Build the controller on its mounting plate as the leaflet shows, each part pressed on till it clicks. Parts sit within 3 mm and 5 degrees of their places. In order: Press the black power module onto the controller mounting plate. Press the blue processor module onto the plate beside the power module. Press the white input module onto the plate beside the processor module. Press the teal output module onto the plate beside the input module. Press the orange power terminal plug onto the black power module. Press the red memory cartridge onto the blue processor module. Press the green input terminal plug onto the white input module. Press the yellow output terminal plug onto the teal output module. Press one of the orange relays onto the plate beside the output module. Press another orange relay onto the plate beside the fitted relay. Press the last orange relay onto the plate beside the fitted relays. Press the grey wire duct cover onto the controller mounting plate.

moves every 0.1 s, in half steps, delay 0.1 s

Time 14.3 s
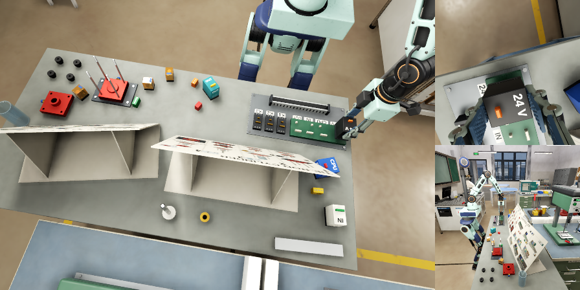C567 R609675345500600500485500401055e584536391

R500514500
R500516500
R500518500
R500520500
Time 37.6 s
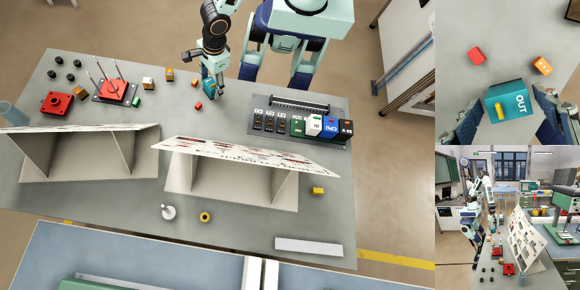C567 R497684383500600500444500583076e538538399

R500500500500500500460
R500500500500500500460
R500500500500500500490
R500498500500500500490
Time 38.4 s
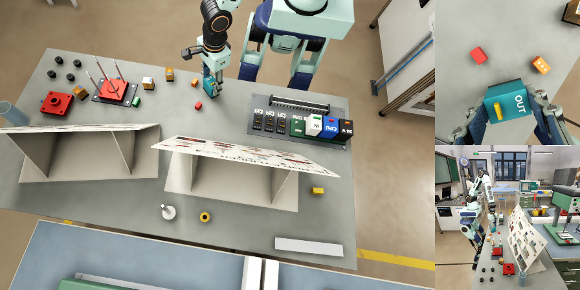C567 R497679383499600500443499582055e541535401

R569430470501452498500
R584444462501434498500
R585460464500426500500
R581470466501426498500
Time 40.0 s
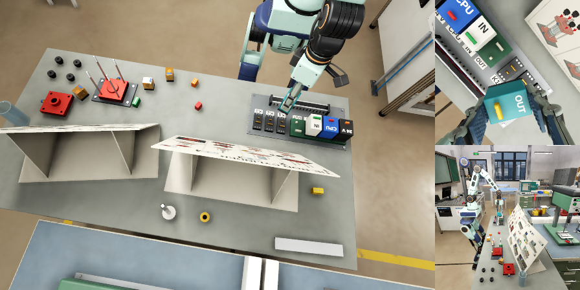C567 R560658357499600500452500412055e567522414

R562520472499456497500
R545532480498472499500
R524552490498486499500
R507566497
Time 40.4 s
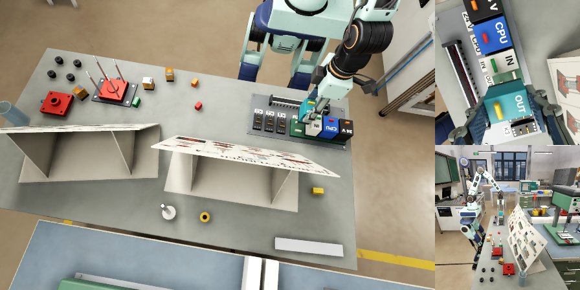C567 R574663351499600501484501401055e569526406

R499560502
R499540502
R501520503
R500506500
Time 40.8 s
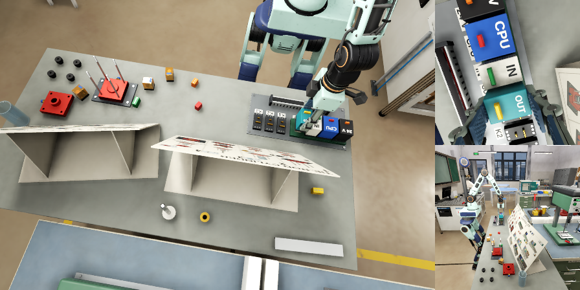C567 R574675350500600500486500401055e569531397

hold
hold
R500502500498500499500
R500506500496500499500
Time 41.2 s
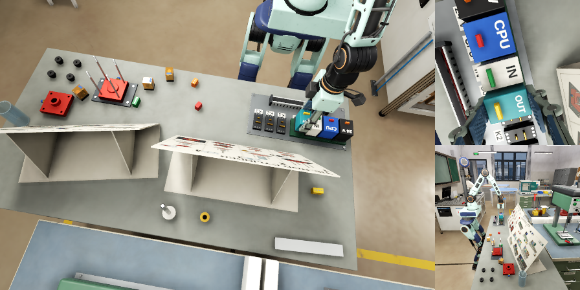C567 R574676350500600500486500401055e569531396

R500512500
R500514500
R498518499
R500522500
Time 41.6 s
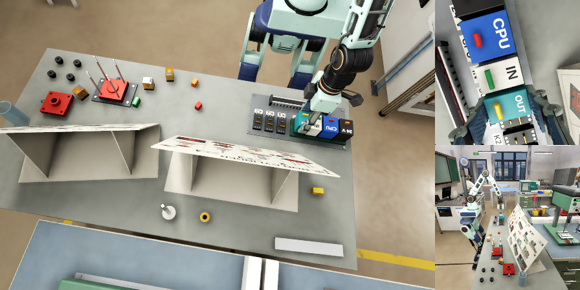C567 R574679350500600498486498401055e569532395

R500522500
R502530501
R502532501
hold
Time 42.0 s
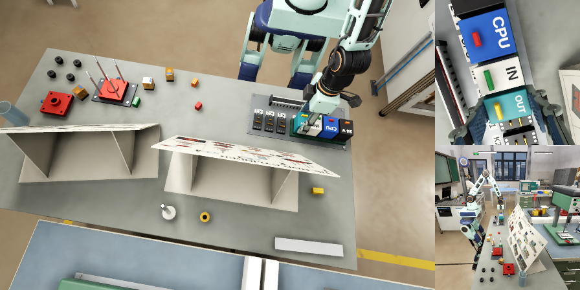C567 R574680350500600498486498401055e568533393

hold
R502512501
R500496500
R502494501
R500492500
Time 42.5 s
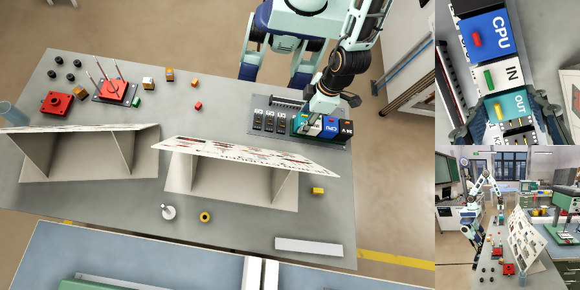C567 R574680350500600498486498401055e568533394

hold
hold
R502492501500500500513
hold
R500496500
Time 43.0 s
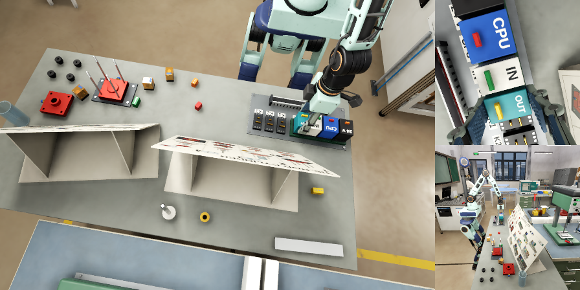C567 R574679350500600498486498401062e568533394

hold
R500492500
R499474502
R496456502500502500500
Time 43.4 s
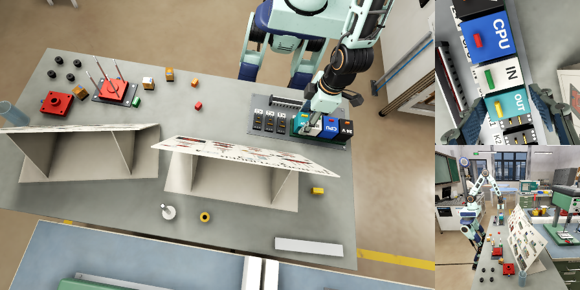C567 R574677350500600498486499401068e568532395

R493446503500504500500
R477452509500510500493
R452470521500520500500
R427484533503532499485
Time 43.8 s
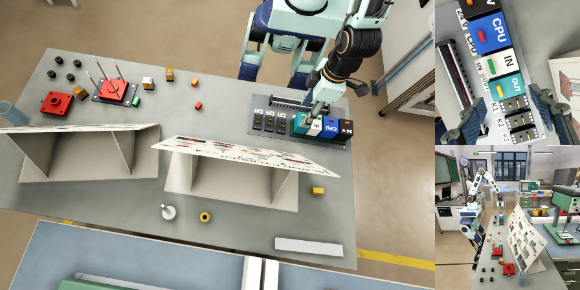C567 R571667352500600498480498402066e567527404

R409488542503546499500
R398492547501556498493
R394496549500562500500e483492522
R395498547502566501491
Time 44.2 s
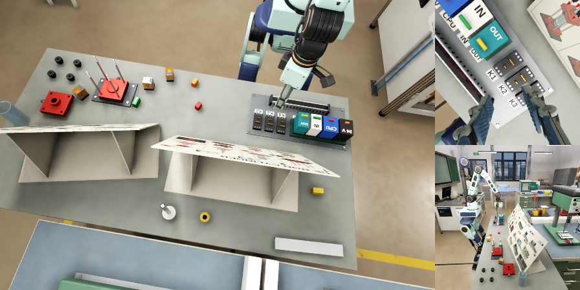C567 R550664361501600499446499416046e562524411

R399500545502568501500
R402504545502568501500
R402506545502568501500
R402508545502568501500
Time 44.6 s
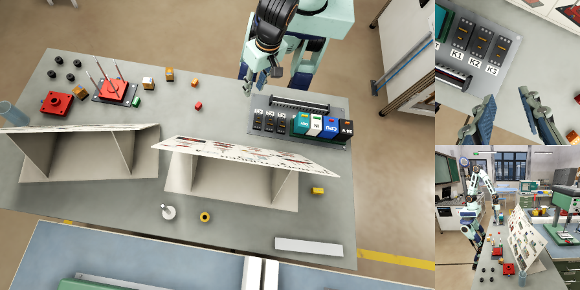C567 R525665372501600499408500460038e556524414

R402510545502568501500
R401516546502566501500
R395520547503566502500
R395526547502562504500
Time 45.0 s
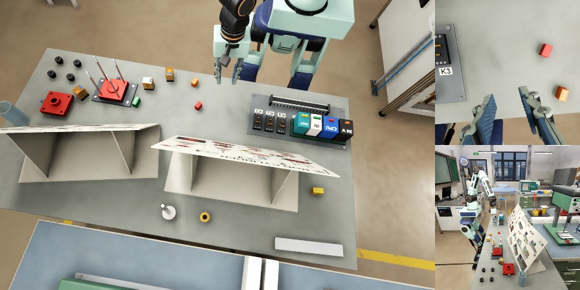C567 R506667381501600500400501504038e549526412

R406532542501552503500
R419536537501540503500
R435540531501528503500
R457540521499518502500
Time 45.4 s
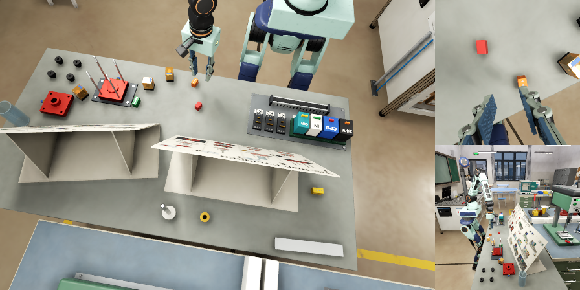C567 R486675390500600501408500540038e536533408

R477536509499508502500
R492526504
hold
hold
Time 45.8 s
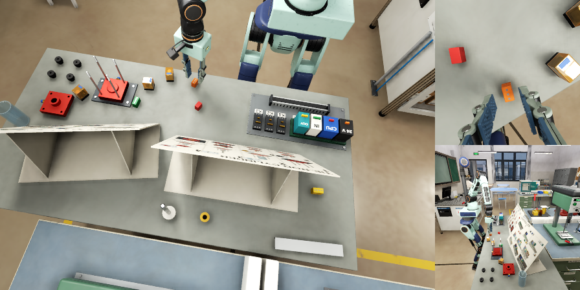C567 R482682392500600500411500545038e529539406

R501500498500502500500
hold
R500500500500500500500
R500508500
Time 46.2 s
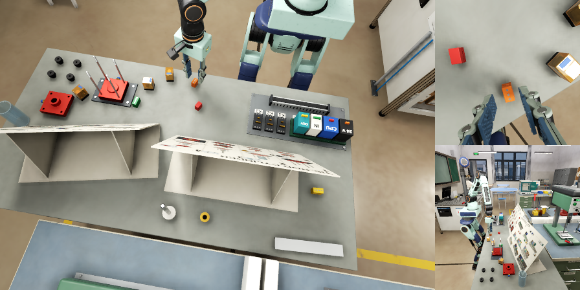C567 R482682392500600500411500546038e529539405

R498526499
R498538499
R499538502
R500528500
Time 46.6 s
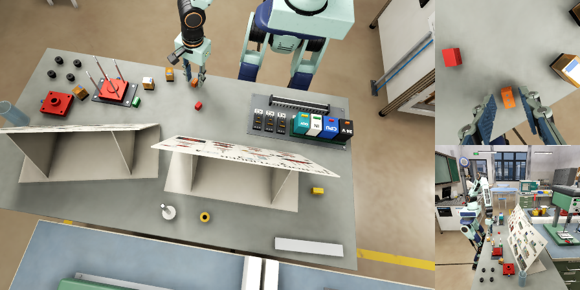C567 R482687392500600500411500546038e526542404

hold
hold
hold
hold
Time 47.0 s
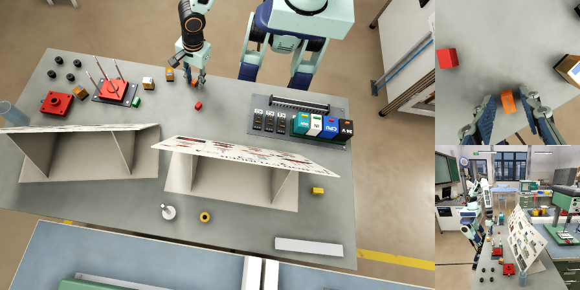C567 R482690392500600500411500546038e523544403

R500500500500502500462
hold
hold
hold
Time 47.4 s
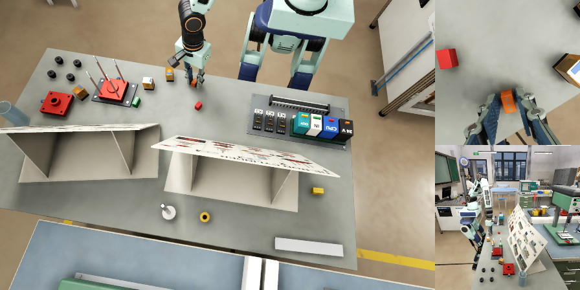C567 R482690392500600500411500547021e523544403

hold
hold
hold
hold
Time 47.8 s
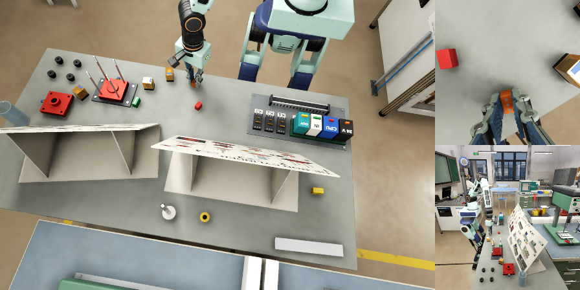C567 R482690392500600500411500547015e523544403

R500490500
R502470501
R515448496500502500500
R535432488500506500500
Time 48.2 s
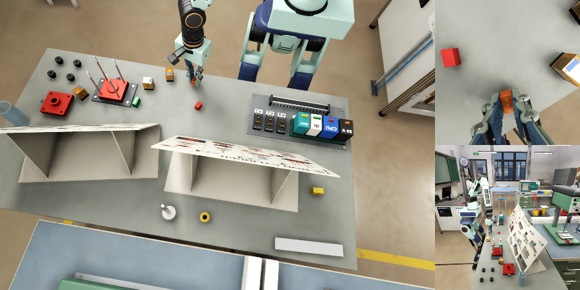C567 R482685392500600500412500547015e525542404

R561428478502512501500
R586436469500518500500
R602448463500524500500
R611456462501528498500
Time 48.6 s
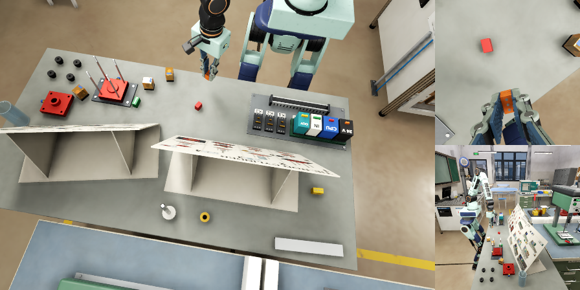C567 R497671386499600500417499556015e542531407

R615464459501532498500
R617472459501534498500
R616478461498534499500
R616482458498536499500
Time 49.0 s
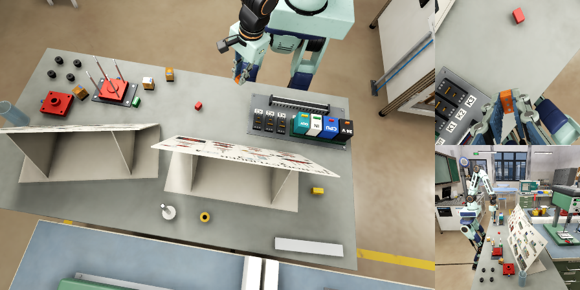C567 R526663377499600500436499576015e564523413

R619484457498540499500
R617488459499540497500
R619492457498540499500
R619494457498540499500
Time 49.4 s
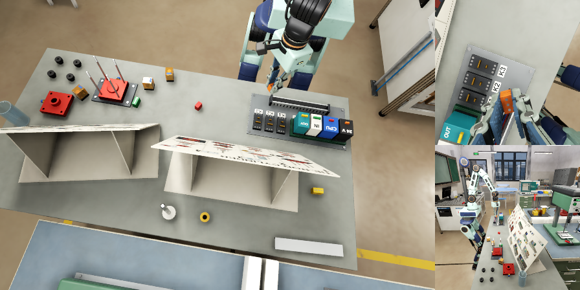C567 R549660369499600501458499591015e573521416

R619498457498540499500
R617500459498538496500e553510490
R620502458498536496500e558514486
R620504458498534499500e557518483
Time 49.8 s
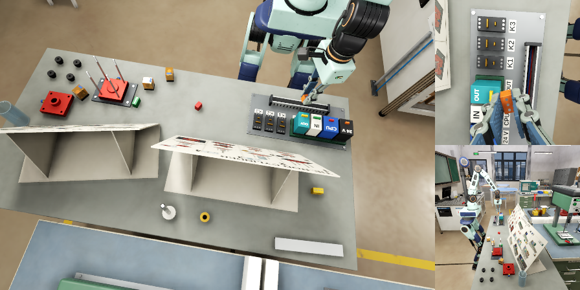C567 R575660360499600501486499599015e584522415

R616508458498532499500e558522482
R609510460498528499500
R595510468498522499500
R578514474499516497500
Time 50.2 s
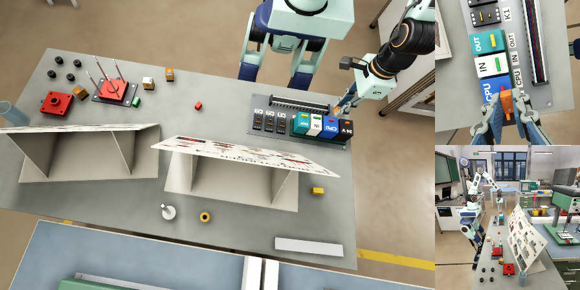C567 R600661352498600501508499600015e598527412

R554520481499510497500
R523530491
R504526498
R498512499498500499500
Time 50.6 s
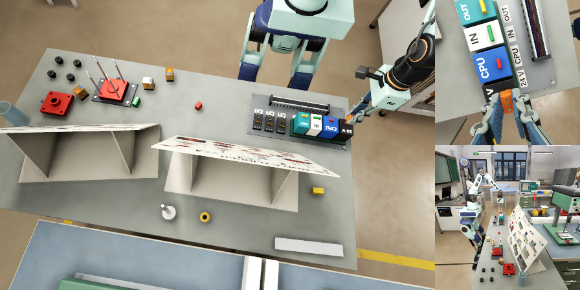C567 R610667349499600501514499599015e606532407

hold
hold
hold
R500506500
R499510502501498498500
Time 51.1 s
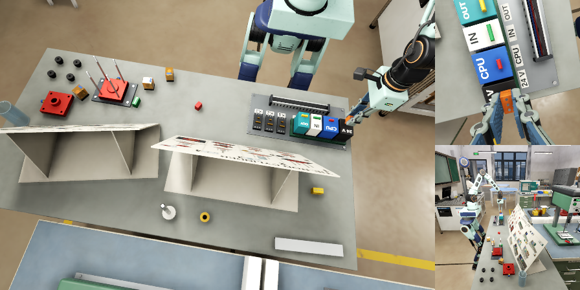C567 R609667348500600500514500599015e606532407

R499514502
R498516499501500498500
R500520500
R500524500
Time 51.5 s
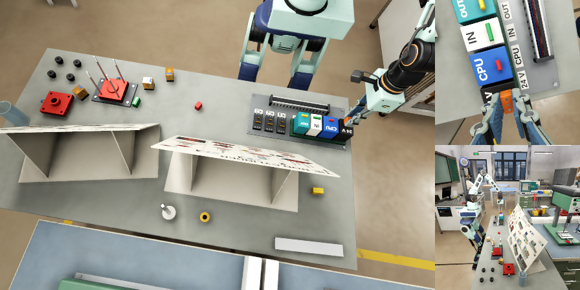C567 R609670349501600501514499599015e606533405

R500528500
R500526500
R500526500
hold
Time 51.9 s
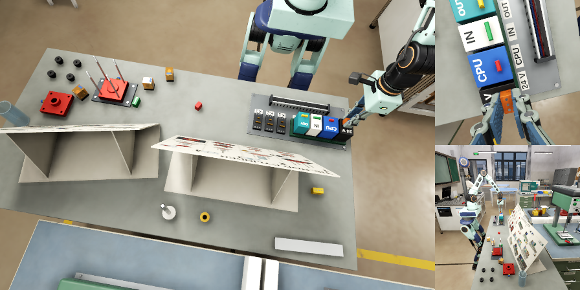C567 R609671349501600501514499599015e606534403

hold
R500512500
R500500500
R500496500
hold
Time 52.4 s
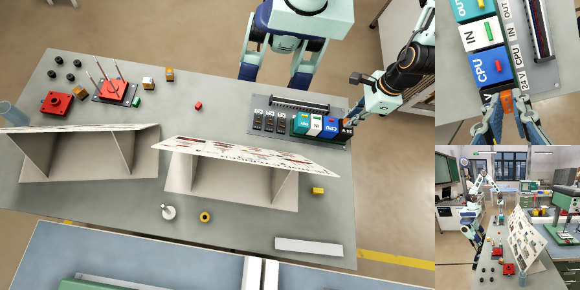C567 R609671349501600501514499599015e606534404

hold
R500496500500500500513
hold
hold
hold
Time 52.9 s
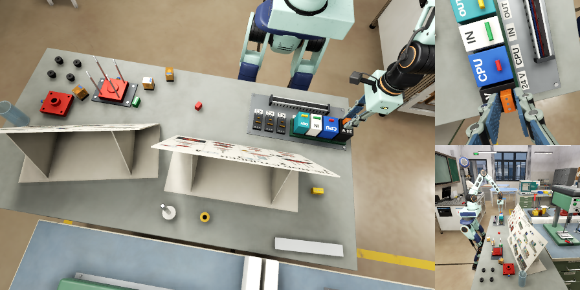C567 R609671349501600501514499599028e606534404

hold
hold
R500490500
R500470500
R486460503500498500503
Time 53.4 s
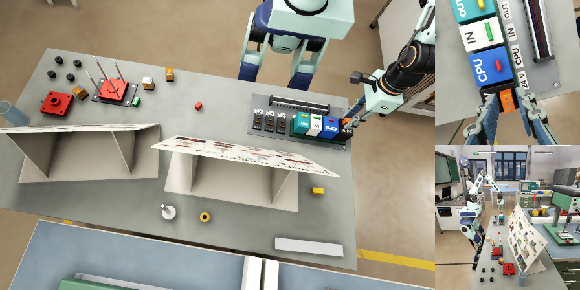C567 R609670349501600501514499599028e606534405

R462466506500494500500
R433476510502488501504
R406482514500482500500
R386488519500474500500
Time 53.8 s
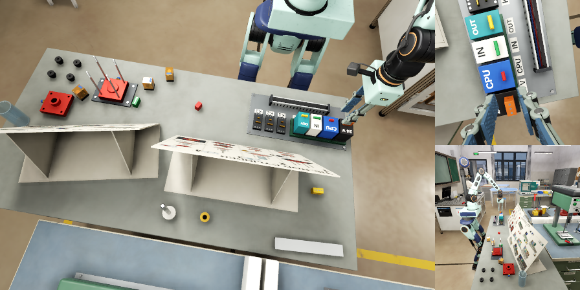C567 R601663350500600501509499600033e600529409

R376492519500470500500
R376496519502468501505
R373498520502464501500
R373500520502462501500
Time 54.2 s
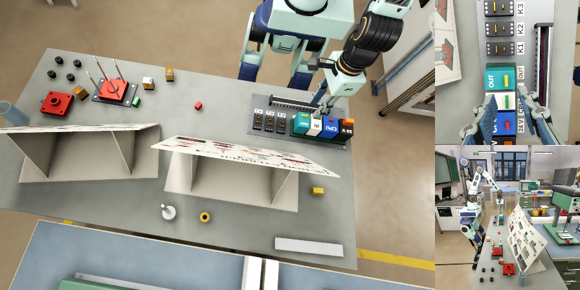C567 R575661354501600501487499599038e586525410

R374502521501462503500
R376506519501462503500
R374508521502460501500
R376512519500460500500
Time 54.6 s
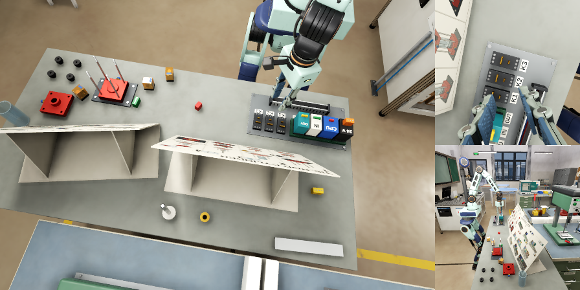C567 R543661359501600501456500590038e571525407

R376516519499462502500
R376520519501464503500
R378524519501466503500
R378532519500468500500e429534469
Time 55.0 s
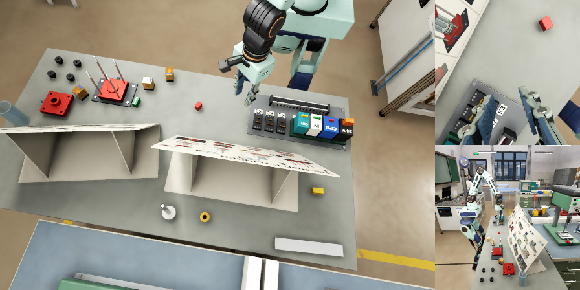C567 R519664362501600500435500576038e559528403

R386538519500472500500e425540471
R402542516501478503500
R421546514499484502500
R447546507499490502500
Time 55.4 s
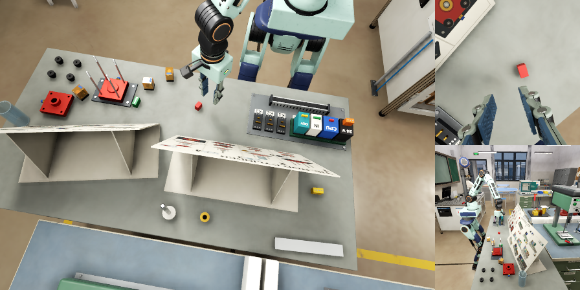C567 R494672366501600501420500561038e543537397

R472542503
R490528500
R497512501
hold
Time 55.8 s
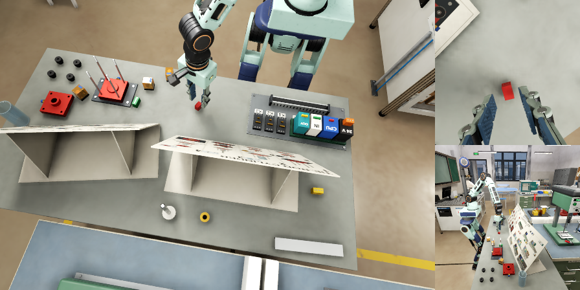C567 R486681367500600500418500557038e534543394

hold
R501500498
hold
R500504500
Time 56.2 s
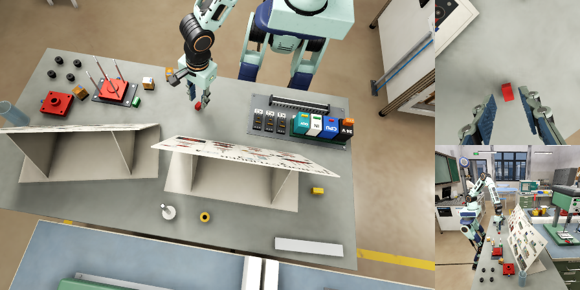C567 R487681367500600500418500557038e534543394

R500518500
R500534500
R498538499
R500532500
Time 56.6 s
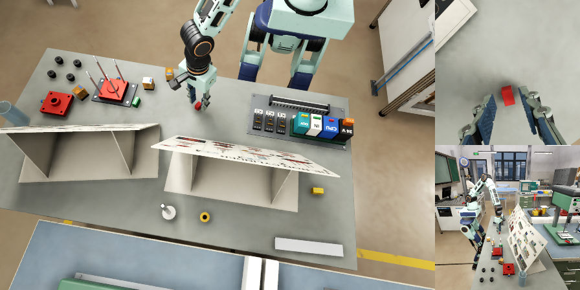C567 R487687367500600500418500557038e533546392

R500518500
hold
hold
hold
R500500500500500500462
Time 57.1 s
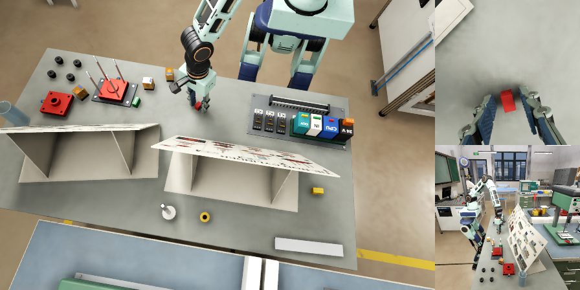C567 R486690367500600500418500557038e531548391

hold
hold
hold
hold
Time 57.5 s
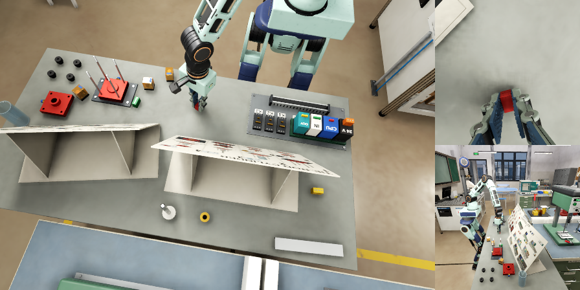C567 R486690367500600500418500557016e531548391

hold
hold
hold
R500490500
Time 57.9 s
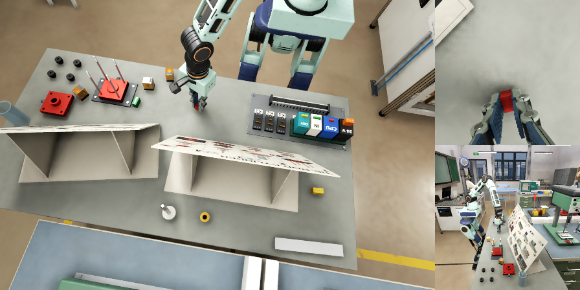C567 R486690367500600500418500557015e531548391

R500472500
R513450499500504500500
R531432494500506500500
R552428492500510500500
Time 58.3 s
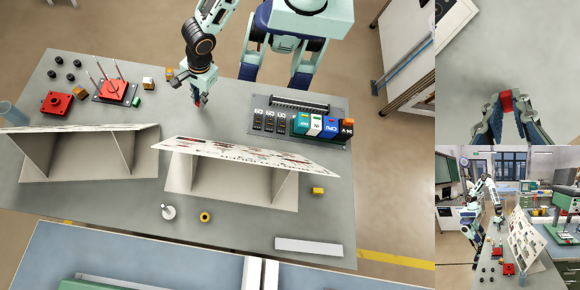C567 R488682367500600500419500559015e534544393

R570438490500516500500
R584448487500520500500
R593456484501524498500
R598464484501528498500
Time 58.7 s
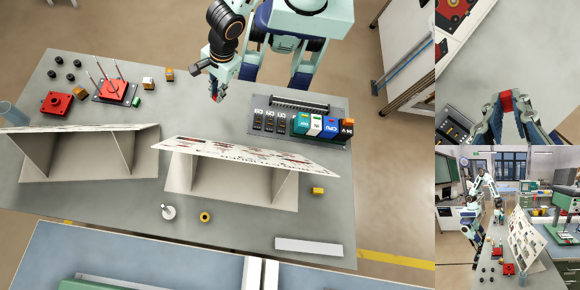C567 R505669364499600499427500568015e549533399

R598472484501530498500
R599476485500530500500
R601480484500532500500
R602484482500534500500
